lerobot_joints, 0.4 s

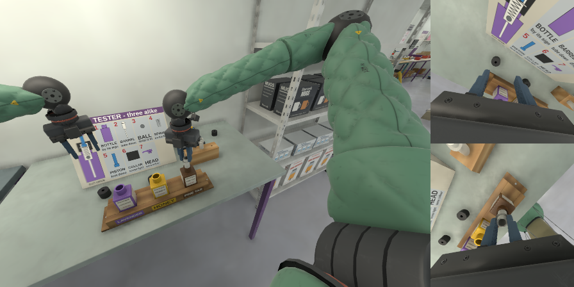R joints 127 41 -121 130 -72 70 118, 568 -122 177, 0 0 -100, -64 -77 0, 21. L joints 105 49 -97 111 -79 91 82, 719 204 212, 0 0 -100, 34 -94 0, 54. Torso joints 624. Base. Camera 142 -38 540, 73 -36 -58, -44 -90 0
{"right_j1.pos": 126.7, "right_j2.pos": 41.4, "right_j3.pos": -121.3, "right_j4.pos": 130.1, "right_j5.pos": -72.2, "right_j6.pos": 69.5, "right_j7.pos": 117.8, "right_grip.pos": 19, "left_j1.pos": 105.3, "left_j2.pos": 48.9, "left_j3.pos": -96.6, "left_j4.pos": 111.2, "left_j5.pos": -79.2, "left_j6.pos": 90.9, "left_j7.pos": 81.9, "left_grip.pos": 49, "t1.pos": 624.0, "forward.pos": 0.0, "left.pos": 0.0, "turn_left.pos": 0.0}

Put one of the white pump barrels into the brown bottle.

{"right_j1.pos": 125.3, "right_j2.pos": 40.7, "right_j3.pos": -123.2, "right_j4.pos": 130.6, "right_j5.pos": -75.0, "right_j6.pos": 67.3, "right_j7.pos": 119.0, "right_grip.pos": 16, "left_j1.pos": 105.4, "left_j2.pos": 48.9, "left_j3.pos": -96.6, "left_j4.pos": 111.2, "left_j5.pos": -79.1, "left_j6.pos": 90.9, "left_j7.pos": 81.9, "left_grip.pos": 49, "t1.pos": 623.8, "forward.pos": 0.0, "left.pos": 0.0, "turn_left.pos": 0.0}
